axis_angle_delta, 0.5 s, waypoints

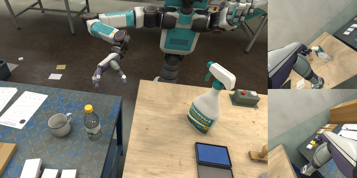R 604 -307 995, 76 39 -52, 46 -89 1, 93, tips 15 -10 122, 21 104 119, 4 105 123, -13 106 119, -28 102 98. L 508 57 1276, 0 0 -100, -100 0 0, 93, tips 15 10 122, 21 -103 119, 4 -105 123, -13 -106 119, -28 -102 98. Camera 1095 -156 1467, -71 -8 -70, -15 99 3

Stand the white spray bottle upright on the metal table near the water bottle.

right position: -0.6 11.2 4.2; rotation: -0.24 0.36 0.90 6.4; thumb: 0.0 0.0 0.0; index: 0.0 0.0 0.0; middle: 0.0 0.0 0.0; ring: 0.0 0.0 0.0; little: 0.0 -0.1 0.0
left position: 0.0 0.0 0.0
